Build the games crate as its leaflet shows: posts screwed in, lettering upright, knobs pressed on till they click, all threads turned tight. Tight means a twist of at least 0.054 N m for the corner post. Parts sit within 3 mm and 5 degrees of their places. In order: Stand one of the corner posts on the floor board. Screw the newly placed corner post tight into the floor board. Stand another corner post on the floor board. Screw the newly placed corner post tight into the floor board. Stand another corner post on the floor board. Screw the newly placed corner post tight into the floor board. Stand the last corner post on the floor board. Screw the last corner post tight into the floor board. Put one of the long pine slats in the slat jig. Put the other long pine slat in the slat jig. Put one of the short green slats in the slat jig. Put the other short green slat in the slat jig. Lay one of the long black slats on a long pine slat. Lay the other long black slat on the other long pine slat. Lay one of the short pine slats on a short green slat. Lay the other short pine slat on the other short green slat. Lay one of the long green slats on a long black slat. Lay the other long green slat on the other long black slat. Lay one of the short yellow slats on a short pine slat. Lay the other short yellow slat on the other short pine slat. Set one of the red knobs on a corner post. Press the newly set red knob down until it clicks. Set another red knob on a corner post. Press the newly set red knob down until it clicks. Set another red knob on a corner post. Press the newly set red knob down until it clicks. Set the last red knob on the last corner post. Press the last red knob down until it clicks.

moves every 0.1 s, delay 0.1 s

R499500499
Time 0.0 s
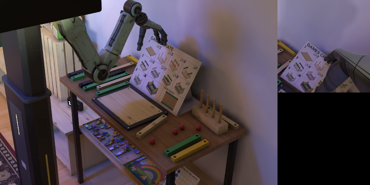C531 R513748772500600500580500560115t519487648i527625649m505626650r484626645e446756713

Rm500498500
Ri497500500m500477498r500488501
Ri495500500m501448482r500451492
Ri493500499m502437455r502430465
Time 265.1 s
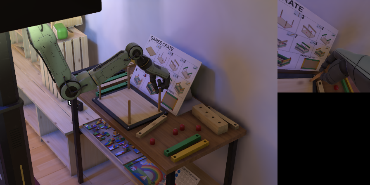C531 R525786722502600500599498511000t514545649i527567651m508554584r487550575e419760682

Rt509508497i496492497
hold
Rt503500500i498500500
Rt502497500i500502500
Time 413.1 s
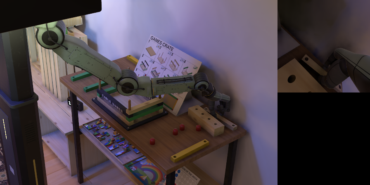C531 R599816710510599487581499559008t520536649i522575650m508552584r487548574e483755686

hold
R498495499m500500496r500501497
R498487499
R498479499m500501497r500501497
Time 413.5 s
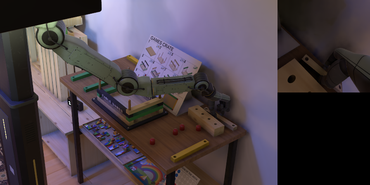C531 R599816710510599487581499559008t519536649i521575650m508552580r487550571e483755686

R498473499
R498467499
R498461500m500501499r500501499
R499463500
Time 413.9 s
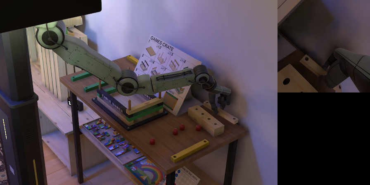C531 R599804710511599487581499559009t519536649i521575650m508553577r487550568e483755686

R499471500
R498483499
R498492499
hold
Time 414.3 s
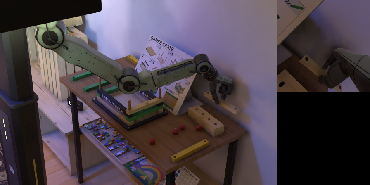C531 R599792710511599487581499559009t519536649i521575650m508554576r487551567e485753686

hold
hold
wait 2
R498497499
R498491499e507481505
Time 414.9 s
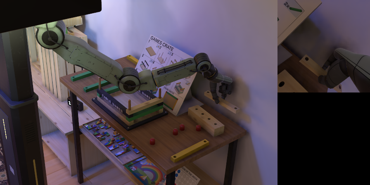C531 R599791710510599487581500559009t519536649i521575650m508554576r487551567e485753686

R499483499e507472505
R498478499e507468505
R497475499e507468505
R498474500e508467505
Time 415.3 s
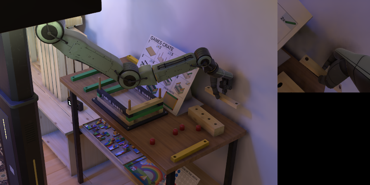C531 R598783710510599487581499559009t519536649i521575650m508554576r487551567e485746686

R499476500e508468505
R499479499e507469505
R498480499e507469505
R498478499e507469505
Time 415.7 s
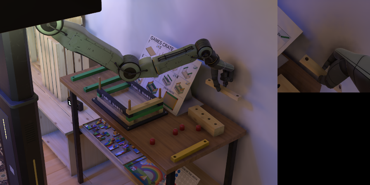C531 R599773710510599487581499559009t519536649i521575650m508554576r487551567e485737686

R498480499e507470505
R498481499e507470505
R498481499e507469505
R498479499e507468505
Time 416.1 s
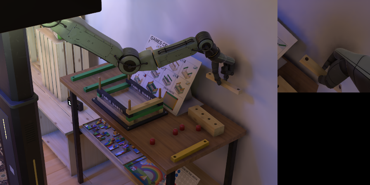C531 R599764710510599487581500559009t519536649i521575650m508554576r487551567e485728686

R498478499e508468505
R498480499e508469505
R498485500e507470505
R498492500e507476505
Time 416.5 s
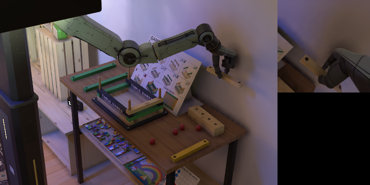C531 R599755710510599487581499559009t519536649i521575650m508554576r487551567e485719686

R498497499
hold
hold
hold
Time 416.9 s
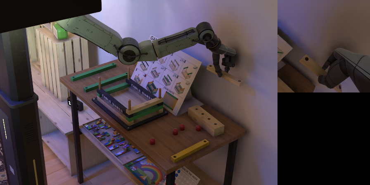C531 R599754710510599487581499559009t519536649i521575650m508554576r487551567e484716686

R491492502500497500500
R483484506500494500500
R473478510500492500500
R463475513500489500500
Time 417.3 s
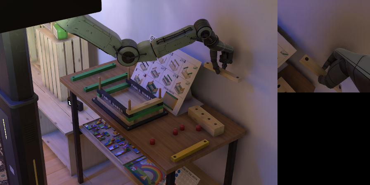C531 R594749712512598487577499564009t519536649i521575650m508554576r487551567e483717686

R457477516500487500500
R454483517500486501500
R452489518500485502500
R451495519500485502500
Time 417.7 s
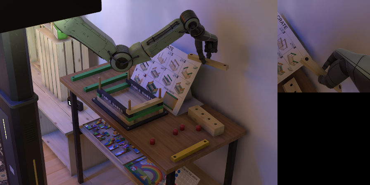C531 R576740719515598489563499578009t519536649i521575650m508554576r487551567e476725687

R451500519500485502500
R451504519500484502500
R450508519500484502500
R451511518500484501500
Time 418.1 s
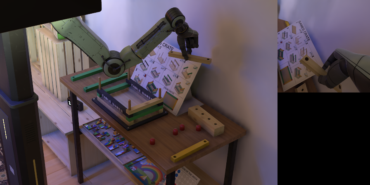C531 R555740728517598493543499590009t519536649i521575650m508554576r487551567e467733689

R452514518500484501500
R452516518500484502500
R452517518500483502500
R453518518500483501500t504523492
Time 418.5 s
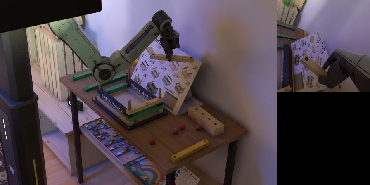C531 R534746736518598496520500598009t519536649i521575650m508554576r487551567e456741690

R453519517500484501500
R453520517500484501500
R453521518500484501500
R453521518500484502500
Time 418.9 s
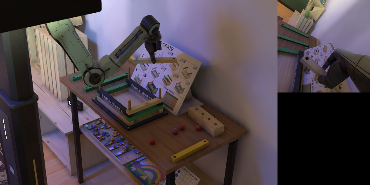C531 R514754744518598500496501600009t520536648i521575650m508554576r487551567e444747691

R454520517500484502500
R454520517501484501500
R454520517501485501500
R454519517500485501500
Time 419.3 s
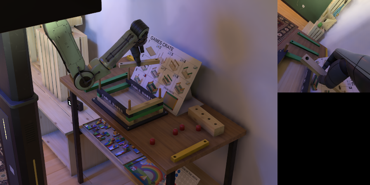C531 R495763753517598504472500596009t520536648i521575650m508554576r487551567e431752691

R453517517500485500500
R453516517500486500500
R455514517500487501500
R459511516501488501500
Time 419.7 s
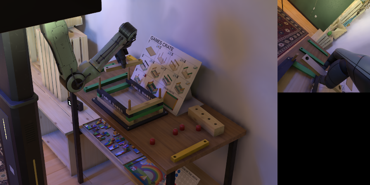C531 R474770761516598507452502588009t520536648i521575650m508554576r487551567e420755689

R467507512501491501500
R477504508501494501500
R488502503
hold
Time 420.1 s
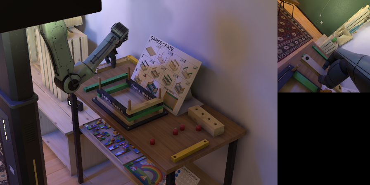C531 R462773766514599509442501581009t520536648i521575650m508554576r487551567e415755688

hold
hold
R503505495501499501500
R507509491
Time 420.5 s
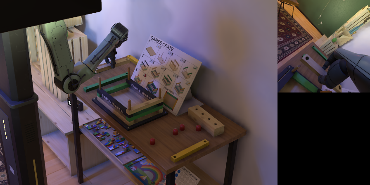C531 R462773766514599510441500581009t520536648i521575650m508554576r487551567e415755688

R507512491501500501500
R504513494
R500512497
R499509499t502523493
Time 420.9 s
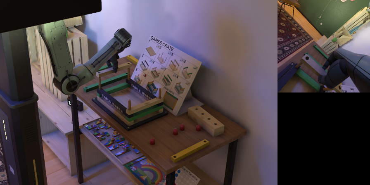C531 R465778763512599511441498581009t520536648i521575650m508554576r487551567e414756686

R498505499
R499502499
hold
hold
R499507499501500499500
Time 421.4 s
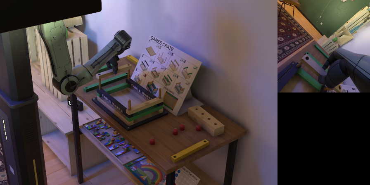C531 R465780763512599511441498581009t520536649i521575650m508554576r487551567e413756686

R498515499
R499523499
R499528500
R499528499
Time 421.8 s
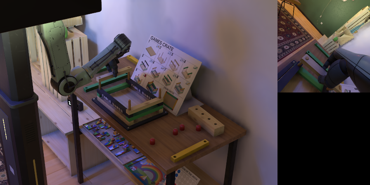C531 R465786763513598512441498581009t520536649i521575650m508554576r487551567e411756684

R499523499
R499516499
R499511499
hold
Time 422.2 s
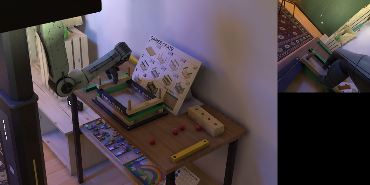C531 R464796763513598512441498581009t520536649i521575650m508554576r487551567e409756683

R499502499
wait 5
R499501500
hold
hold
Rt501517495i503482494
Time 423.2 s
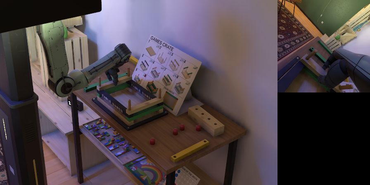C531 R465797763513598512441498581010t520535649i521575651m508554576r487551567e409756682

Rt500506499i501494499
Rt500499500i500501500
hold
Ri500501500
Rt500500499
R499501499t500498500i499503500
Rt500494500i499507499m500499503r500499504
Ri499506499m500500505r500498506
Rt500498500i500503500m500497506r500499507
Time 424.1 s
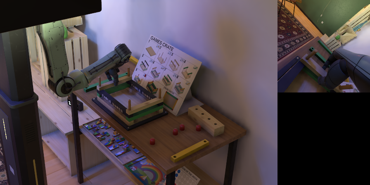C531 R465798763513598512441498581016t520531649i520580650m508554577r487551568e409756682

Rt500501500m500499509r500499507
Ri500499500r500499506
Rm499501505r500499504
hold
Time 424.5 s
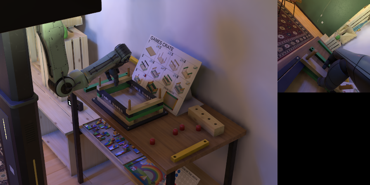C531 R465798763513598512441498581018t520530649i520583650m508552586r487549577e409756682

Rm500501502r500500501
R499499499
R499490499t500501500i500499500
R499480501
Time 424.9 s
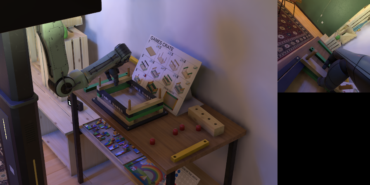C531 R464797763513598512441498581019t520530649i520583650m508553589r487549579e409756682

R496474512
R491475524
R488489536498500502500
R486507544496499504500
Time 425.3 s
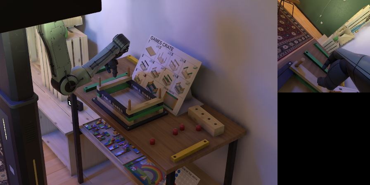C531 R462787770513598511441498581017t520531649i520582650m508553589r487549579e412756686

R487521545496499505500
R487529543496499506500
R489533536496499505500
R491533530497500504500
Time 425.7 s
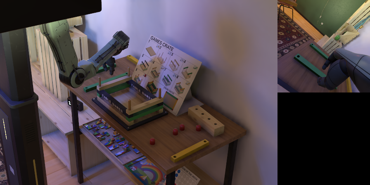C531 R457796790505600503440500580017t520531649i520582650m508553589r487549579e419754697

R493528521498500503500
R495520512499500502500
R497511505
hold
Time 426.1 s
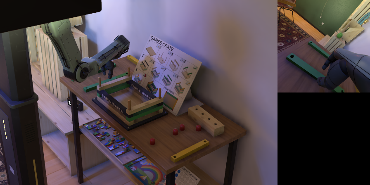C531 R454807798501600499440501580017t520531649i520582650m508553589r487549579e423751706

hold
R499501498501500500500
hold
R499502499
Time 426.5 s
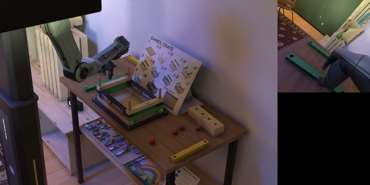C531 R454807798501600500440500580017t520531649i520582650m508553589r487549579e423751705

R499507499
R499513498
R499516498500499500500
R499516499
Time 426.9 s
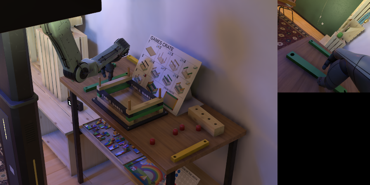C531 R454811798500600500440500580017t520531649i520582650m508553589r487549579e423751705

R500514500
R499511499
R499506498
hold
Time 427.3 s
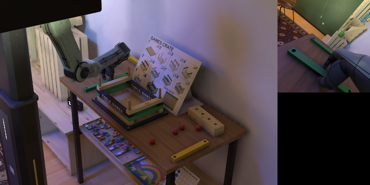C531 R454817798500600500439500579017t520531649i520582650m508553589r487549579e423751706

hold
hold
Rt499503500i500496500
Rt499505500i500495500
Ri501495500
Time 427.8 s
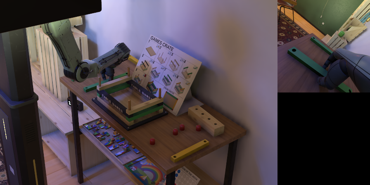C531 R454817798500600500439500579015t519532649i520580650m508553589r487549579e423751706

Rt500504500i501494500
Rt500504500i500499500
Rt501507498i501492498m500500499r500500499
Rt501515496i502484495m500499496r500500496
Rt503522493i504477492
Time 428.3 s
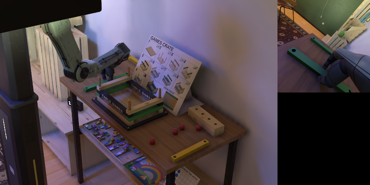C531 R454817798500600500439500579009t519536649i521577650m508553589r487549579e423751706

Rt502521493m500500496r500500496
Rt502523492i504477492m500500496r500500497
Rt502522493m500500496r500500497
Rm500500496r500501497
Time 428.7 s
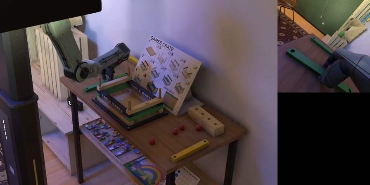C531 R454817798500600500439500579008t519537648i521576650m508552583r487549574e423751706

hold
R498496500t503522493m500500496r500501497
R499490500
R499482499m500501497r500501497
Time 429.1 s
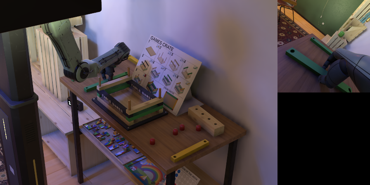C531 R454815798500600500439500579008t519537648i521576650m508553578r487550570e423751706

R499476498
R499476499
R499481500
R499489500
